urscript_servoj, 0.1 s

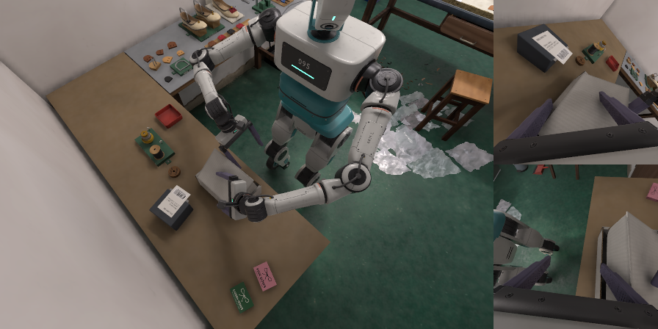R joints 68 31 -72 101 -89 80 -25, 407 -16 110, -15 42 -90, 99 3 -15, 124. L joints 72 25 -78 58 -61 61 -15, 595 15 106, 3 -75 -66, -56 -56 61, 116. Torso joints 374. Base. Camera 738 379 990, -29 -37 -88, -72 69 -5
servoj([1.1809, 0.5495, -1.2539, 1.7714, -1.5575, 1.4022, -0.4283]) # right
rq_move(9) # right
servoj([1.2493, 0.4277, -1.3581, 1.0097, -1.0701, 1.0685, -0.2663]) # left
rq_move(24) # left
set_torso([0.374])
set_base([0.000, 0.000, 0.0000])

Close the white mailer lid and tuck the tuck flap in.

servoj([1.1608, 0.6011, -1.2765, 1.8907, -1.6917, 1.3310, -0.4008]) # right
rq_move(8) # right
servoj([1.2365, 0.4318, -1.3679, 1.0192, -1.0851, 1.0444, -0.2600]) # left
set_base([0.000, 0.000, -0.0002])
